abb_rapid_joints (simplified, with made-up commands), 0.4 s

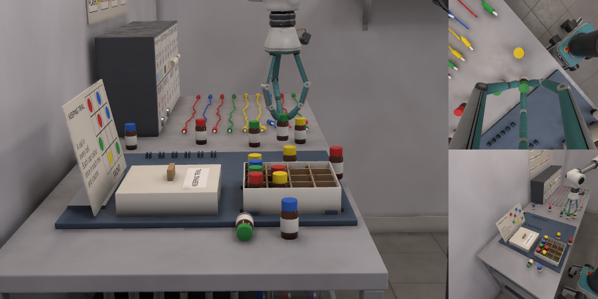R joints 121 56 -121 118 -82 75 128, 430 -204 84, 0 0 -100, -32 95 0, 19, tips 0 -14 198, 14 9 199, -15 9 199. Torso joints 288. Base. Camera 412 1347 403, 10 -96 -25, -100 -9 -2
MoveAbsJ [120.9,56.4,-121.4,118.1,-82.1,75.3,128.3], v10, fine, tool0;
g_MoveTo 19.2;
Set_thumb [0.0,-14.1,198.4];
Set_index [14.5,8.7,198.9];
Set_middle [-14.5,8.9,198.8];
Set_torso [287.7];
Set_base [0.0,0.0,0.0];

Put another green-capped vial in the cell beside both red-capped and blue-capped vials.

MoveAbsJ [124.6,45.6,-117.0,116.2,-74.0,77.0,135.4], v200, fine, tool0;
g_MoveTo 4.4;
Set_thumb [0.0,-0.5,193.8];
Set_index [-5.2,-2.6,191.0];
Set_middle [4.8,-2.2,190.9];
Set_torso [286.4];
